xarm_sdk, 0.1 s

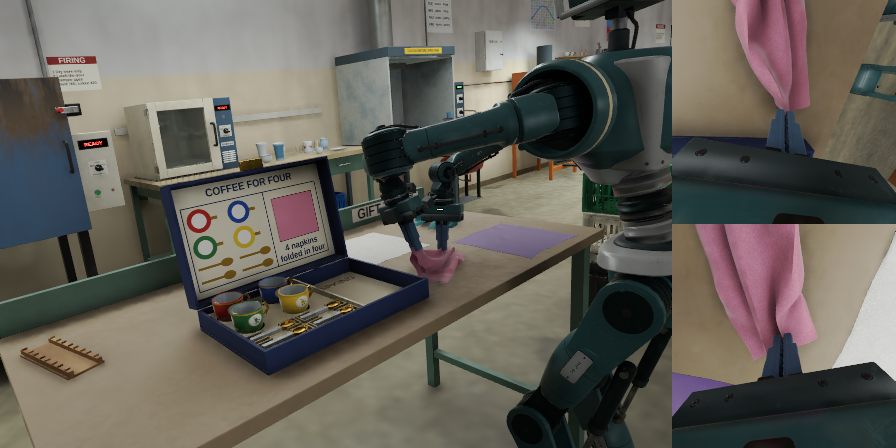R 458 43 24, -5 14 -99, 92 39 1, 2. L 398 228 84, -29 -14 -95, -96 1 29, 2. Base. Camera -376 1125 449, 75 -62 -24, -66 -75 -10
right.set_servo_cartesian([458.2, 43.3, 24.3, 179.6, -8.4, 113.0])
right.set_gripper_position(16)
left.set_servo_cartesian([398.3, 228.1, 83.7, 163.0, -8.0, -88.3])
left.set_gripper_position(16)
base.move(0.0, 0.0, 0.0)

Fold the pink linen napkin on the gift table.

right.set_servo_cartesian([453.7, 38.7, 46.3, 179.6, -8.4, 111.0])
right.set_gripper_position(0)
left.set_servo_cartesian([398.3, 228.1, 85.7, 163.0, -8.0, -88.3])
left.set_gripper_position(13)
base.move(-0.1, 0.1, 0.0)
